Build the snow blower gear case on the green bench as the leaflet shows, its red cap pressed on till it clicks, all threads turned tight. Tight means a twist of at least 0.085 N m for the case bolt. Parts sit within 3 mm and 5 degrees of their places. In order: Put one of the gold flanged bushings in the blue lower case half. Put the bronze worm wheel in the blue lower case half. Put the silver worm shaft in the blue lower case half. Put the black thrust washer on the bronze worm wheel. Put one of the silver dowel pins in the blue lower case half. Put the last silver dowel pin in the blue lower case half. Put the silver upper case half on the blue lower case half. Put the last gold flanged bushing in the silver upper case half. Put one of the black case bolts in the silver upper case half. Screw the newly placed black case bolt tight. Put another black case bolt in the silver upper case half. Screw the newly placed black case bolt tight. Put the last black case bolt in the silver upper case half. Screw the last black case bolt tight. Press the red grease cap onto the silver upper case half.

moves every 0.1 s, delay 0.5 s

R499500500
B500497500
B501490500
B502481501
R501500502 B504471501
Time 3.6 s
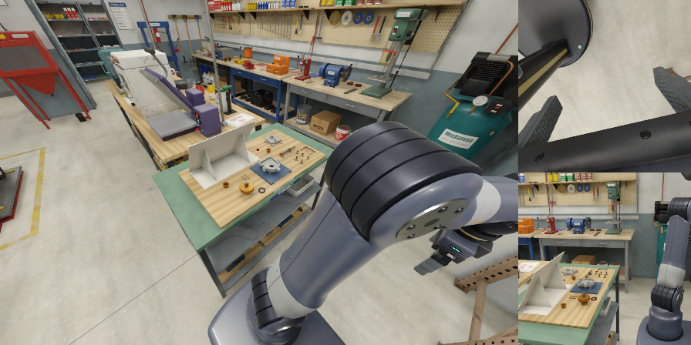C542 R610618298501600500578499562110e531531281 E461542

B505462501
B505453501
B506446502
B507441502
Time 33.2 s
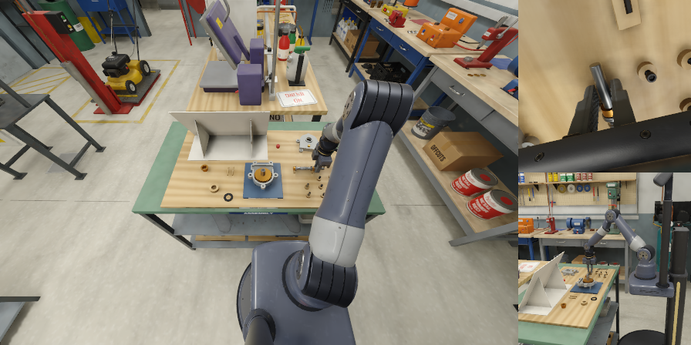C554 R570673377500600500498500400013e555551322 E500554

R492468499
R476465496
R460470494
R450476494
R446481494500499500500
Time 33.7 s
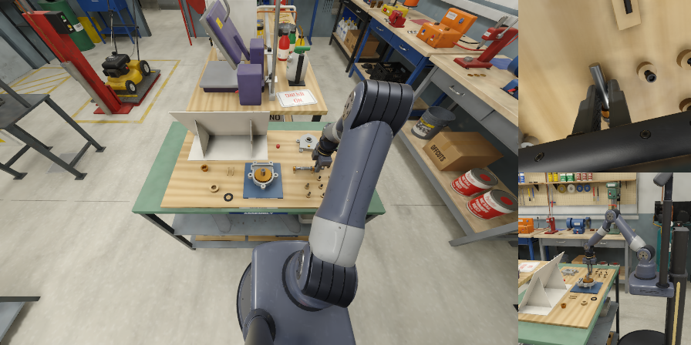C554 R570673377500600500498500400011e555551322 E500554

R446485494
R446488494501500501500
R445492494
R447498495
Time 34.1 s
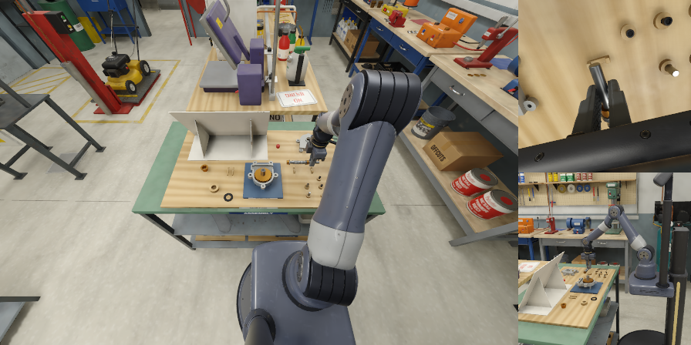C554 R560660377500600500497500400011e548543315 E500554

R463511496
R481520498
R493515499
hold
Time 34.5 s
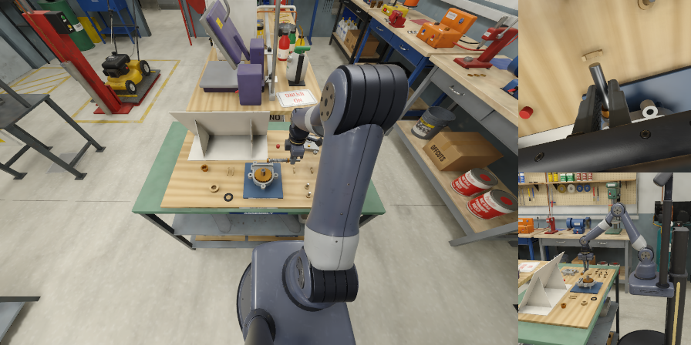C554 R536653374501600501498501400011e537539310 E500554

R501499499
hold
hold
hold
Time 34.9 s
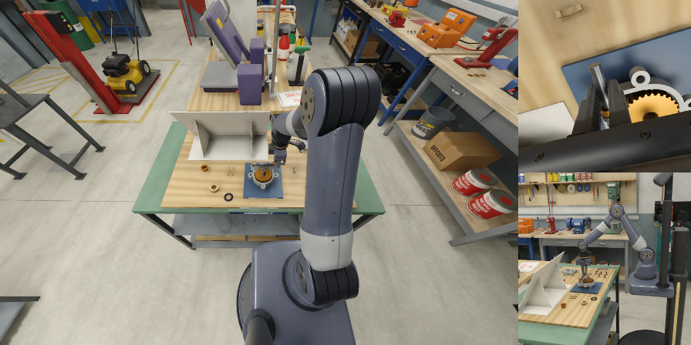C554 R520657373500600501498501400011e529540311 E500554

R502500500
R502501500
R502504499
R501506499
R501506499
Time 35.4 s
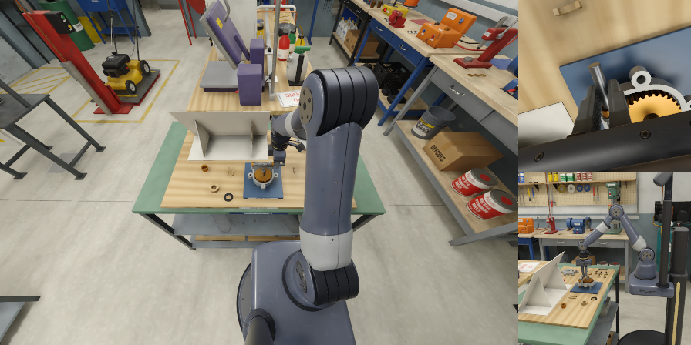C554 R519659373500600501498501400011e529540312 E500554

R500505499
R500506499
R500507499
R501504499
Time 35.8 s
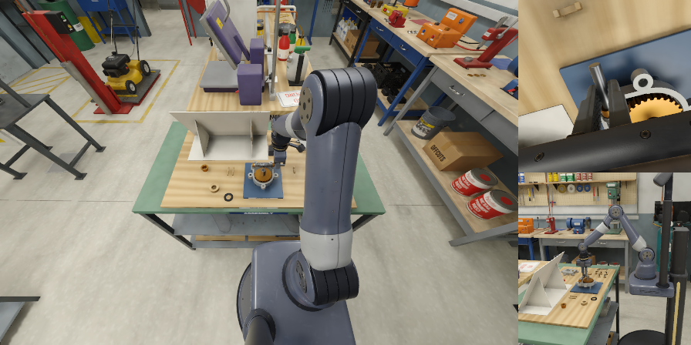C554 R520660373500600501498501400011e529541313 E500554

hold
hold
R500501500500500500511
hold
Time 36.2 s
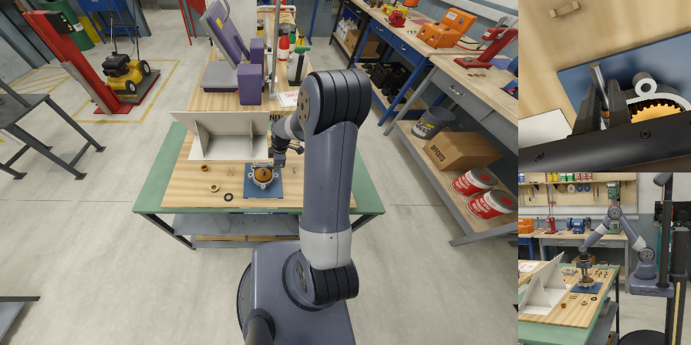C554 R520664373500600501498501400011e529542315 E500554

hold
R501499499
R501496499
R501484499
R499470498500498501500
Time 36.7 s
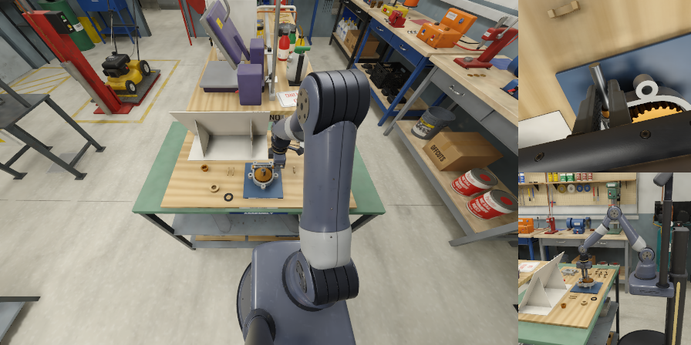C554 R520664373500600501498501400012e529543315 E500554

R490462492500491500500
R479462486500482500538
R468473481500474500500
R463485478500470500500
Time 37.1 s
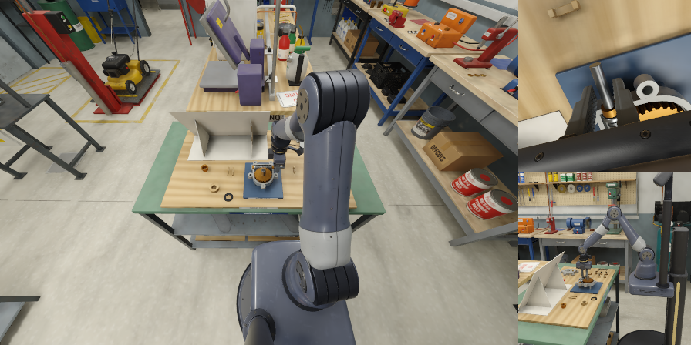C554 R520664373500600501498501400022e529543315 E500554

R460493476499467500500
R460497476499467500500
R459500476500467500500
R460500476500467500500
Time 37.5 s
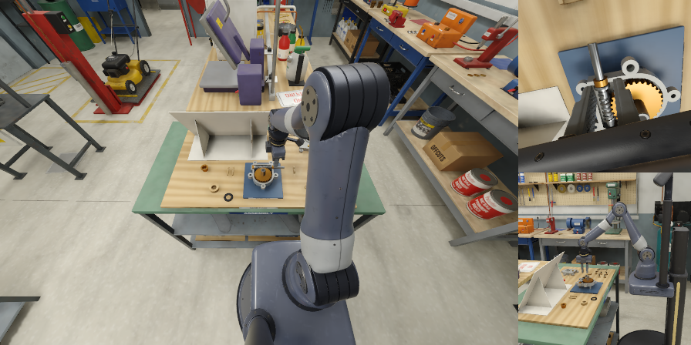C554 R515650370500600501512501401027e528536305 E500554

R460500476500467500500
R460502476499467501500
R461509477499467501500
R462518478499468500500
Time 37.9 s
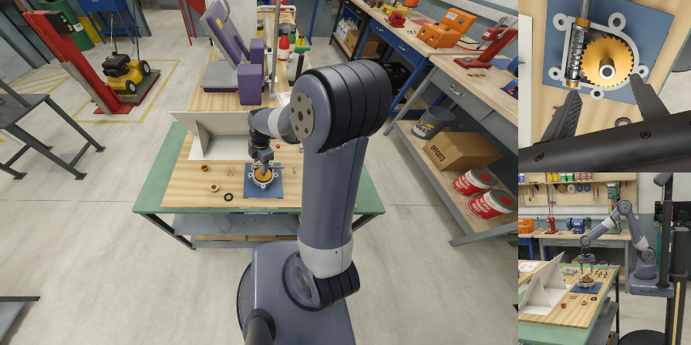C554 R498646361500600501556500417060e522534298 E500554

R469531481500474500500
R476540486500480501500
R487539492500489501500
R495533496500495501500
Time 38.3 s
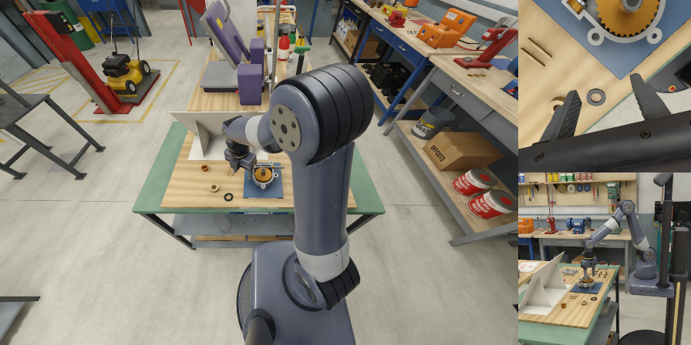C554 R480646350500600501589500455060e516534295 E500554

R500519498
R501506499
hold
hold
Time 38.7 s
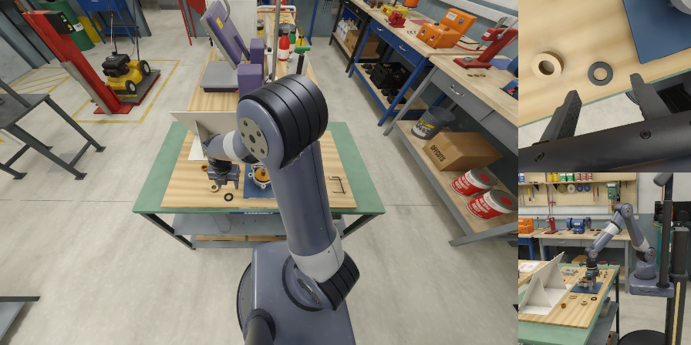C554 R465659342500600501600500494060e505539298 E500554

hold
hold
R501499501
hold
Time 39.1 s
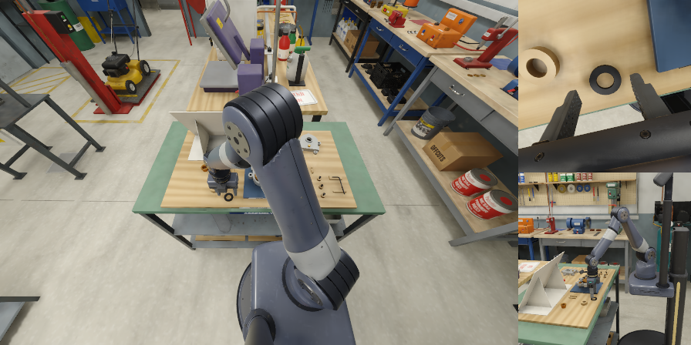C554 R464668341500600500600500499060e500543302 E500554

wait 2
R501507498
R501515497
R501517498
R500514499500500500500
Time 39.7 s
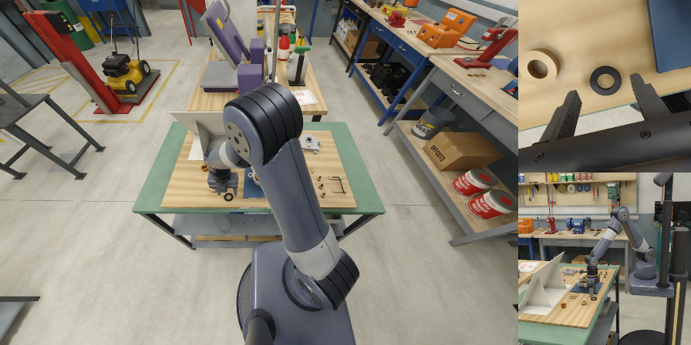C554 R464668342500600501600500498060e500543302 E500554

R501509499
hold
R501500500
R501500500500500500460
R501500500500500500460
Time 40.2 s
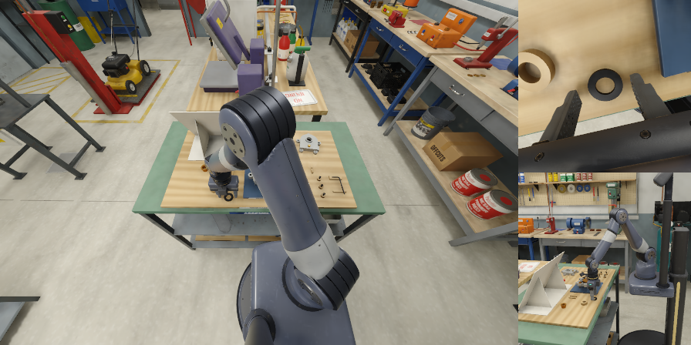C554 R464673341500600500600500498060e498545304 E500554

R501500500500500500460
R501500500500500499460
R501500500500500499490
R501500499500500500490
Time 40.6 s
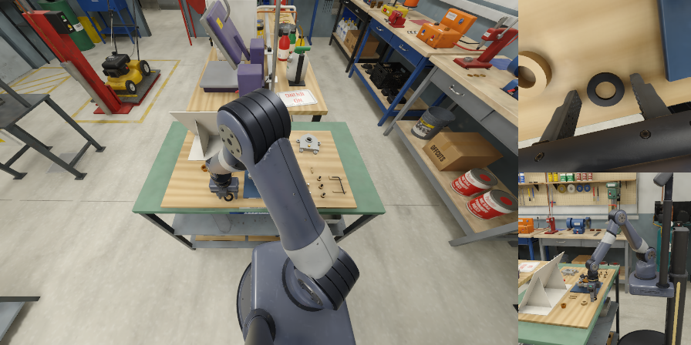C554 R464676341500600500600500498060e497547305 E500554

R501500499500500500490
hold
hold
hold
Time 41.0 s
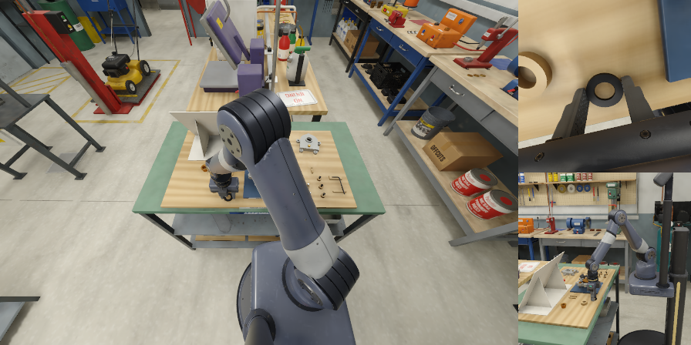C554 R464676341500600500600500498041e497547305 E500554

hold
R508486500
R517472500
R529466501
R540468503
R544471507
R545471512500500500500
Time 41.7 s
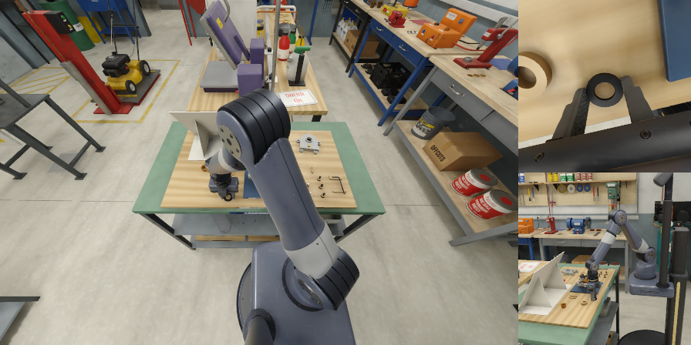C554 R464675341500600500600500498041e497547305 E500554

R542472519
R540472526
R534476532
R531481536
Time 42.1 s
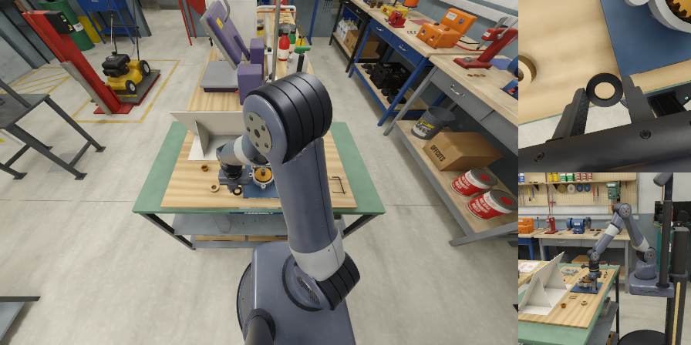C554 R478661342500600500600500499041e508538299 E500554

R522498528
R512513516
R505513506
hold
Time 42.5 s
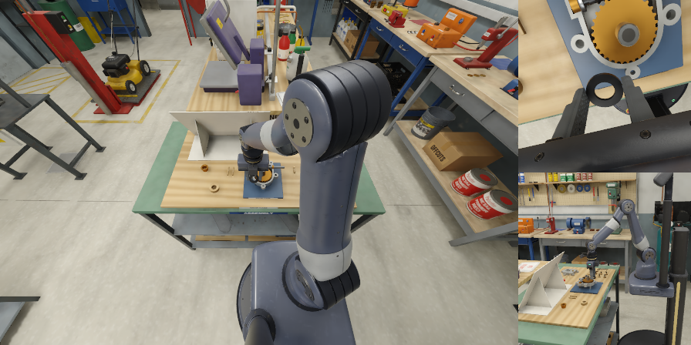C554 R495649352500600500600500499041e521533295 E500554

hold
hold
hold
hold
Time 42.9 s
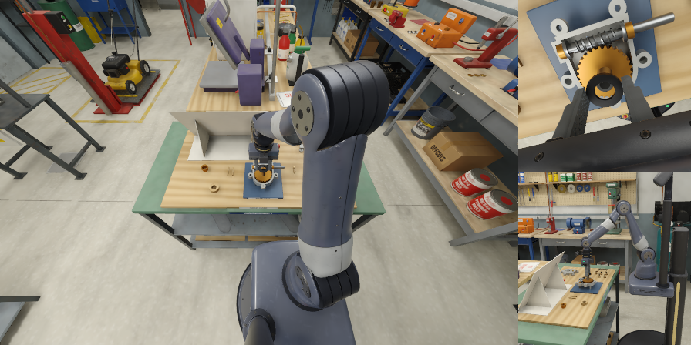C554 R503650362500600500600500499041e524534300 E500554

hold
R500500500
R500501500
R500503499
R500504499
R500504499
R501506500
R501509500
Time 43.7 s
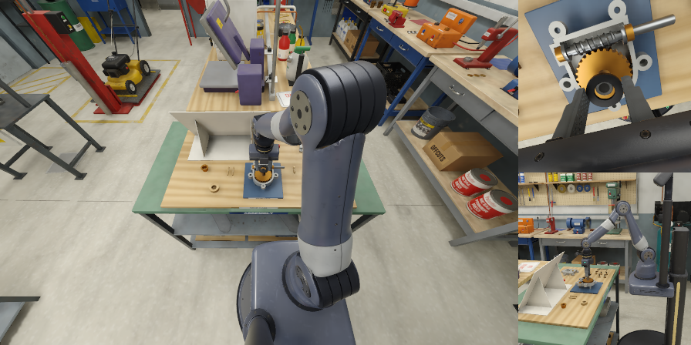C554 R503651362500600500600500499041e524535301 E500554

R500512500
R500513500
R500512500
R500510500
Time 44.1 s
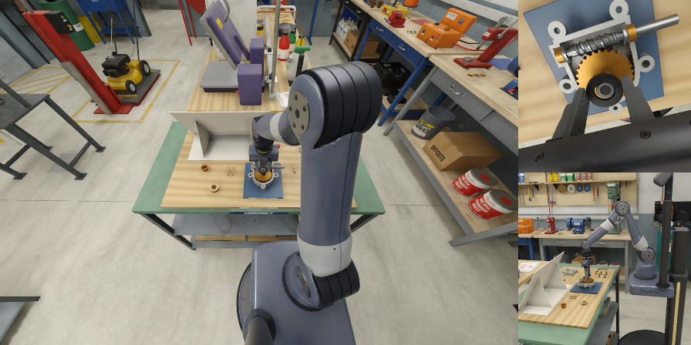C554 R503652362500600500600500499041e523536302 E500554

hold
R500501500
hold
hold
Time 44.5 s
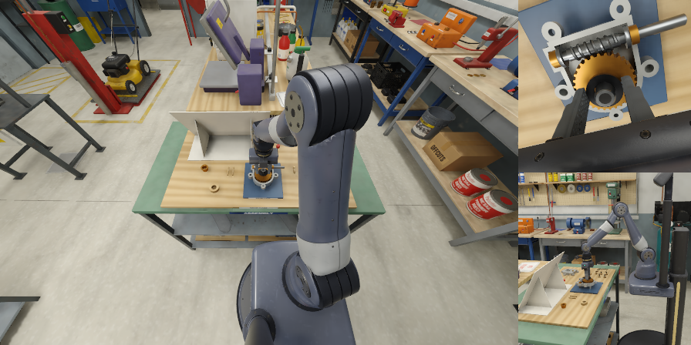C554 R503657362500600500600500499041e522537306 E500554

R501501500500500500511
hold
hold
hold
R500493499
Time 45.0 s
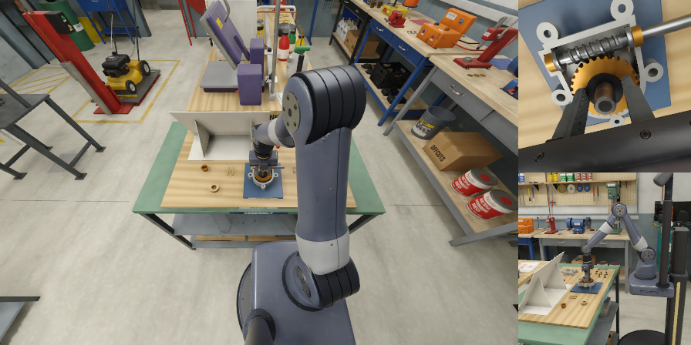C554 R503660362500600500600500499041e522538307 E500554

R502479499
R512469497
R528468494
R542475492500500500474
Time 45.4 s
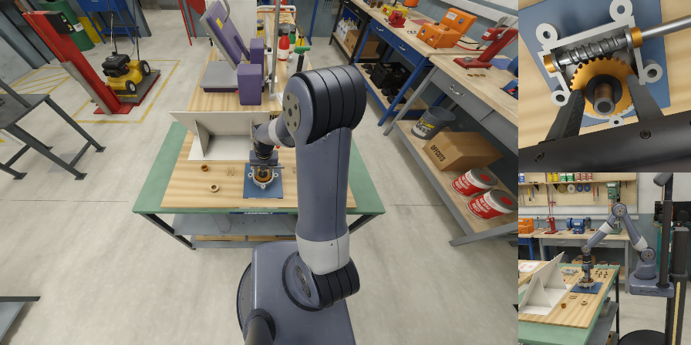C554 R503660362500600500600500499051e522538307 E500554

R549486491
R551494491
R552498491
R552503491
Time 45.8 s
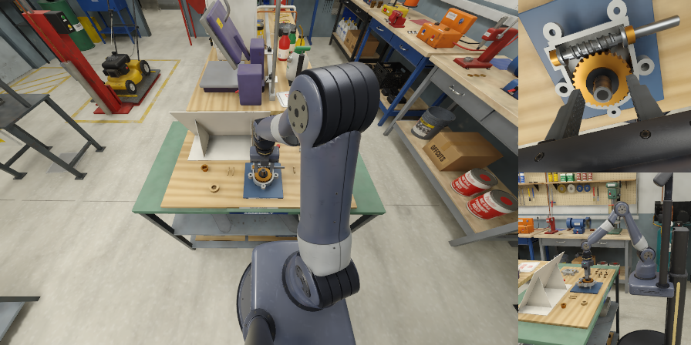C554 R505652362500600501600500499052e524535302 E500554

R551509491
R546520492499500500500
R537532494
R527538496
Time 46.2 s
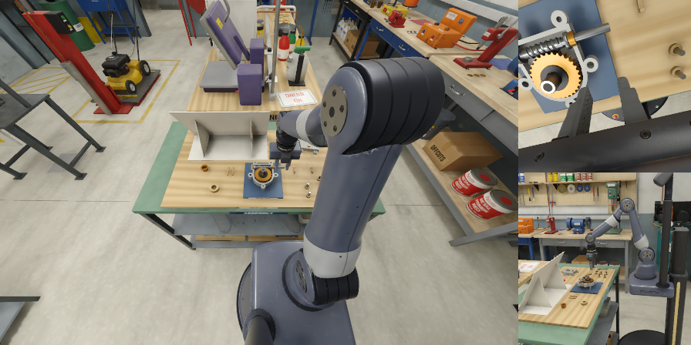C554 R522645359500600501600500498032e533531294 E500554

R514535498
R505525499
R501511499
hold
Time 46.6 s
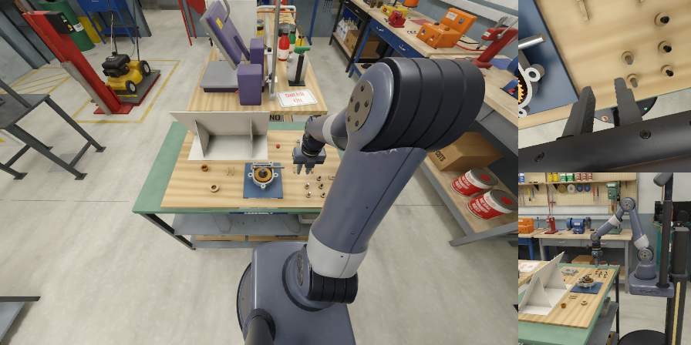C554 R546649355499600500600501499026e540531294 E500554

R500499499
hold
R501503500
R502509500
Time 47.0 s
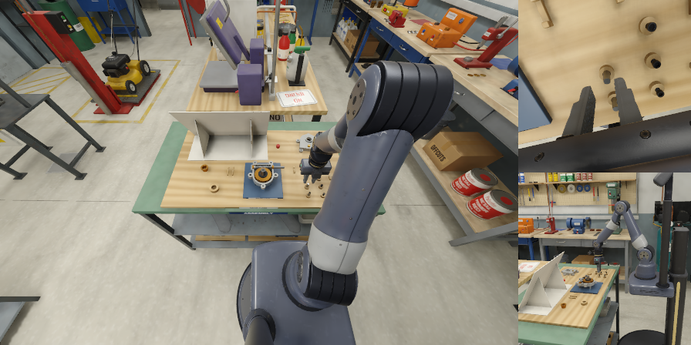C554 R554664354500600500600500499026e545536305 E500554

R502513501
R501514500
R501510500
hold
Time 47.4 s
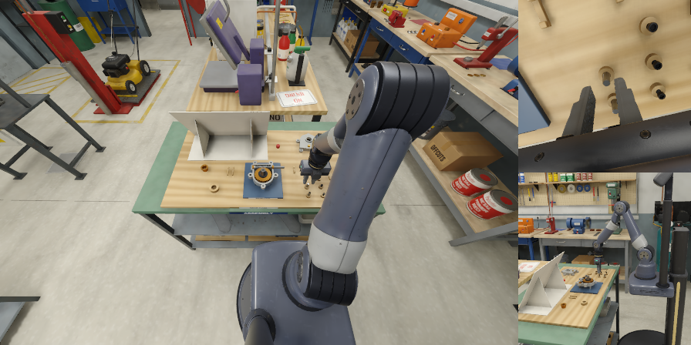C554 R554665354500600500600500499026e545536305 E500554

R500500499
R500499499501500500474
hold
hold
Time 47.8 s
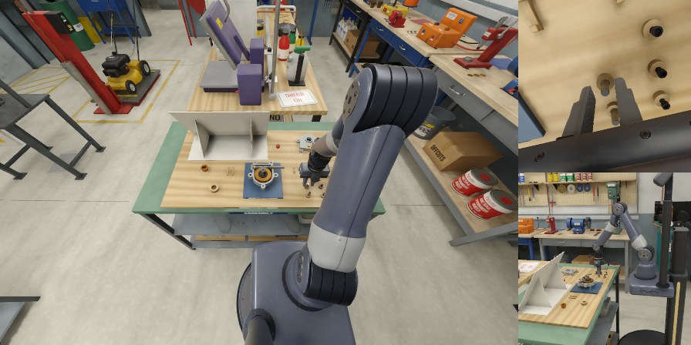C554 R555670354500600500600500499026e546539309 E500554

hold
hold
hold
hold
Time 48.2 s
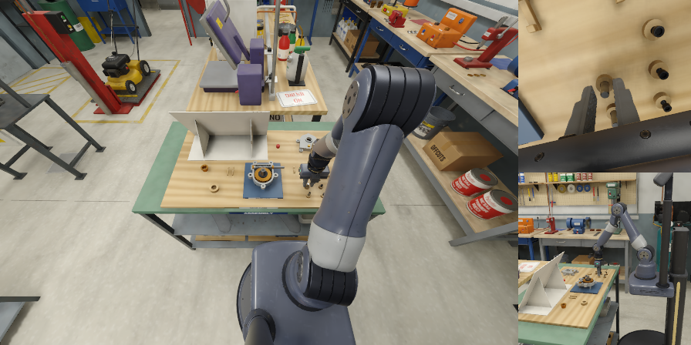C554 R555671354500600500600500499018e547539310 E500554

hold
R498485500
R494470501
R478465503
R463470507
R453476509
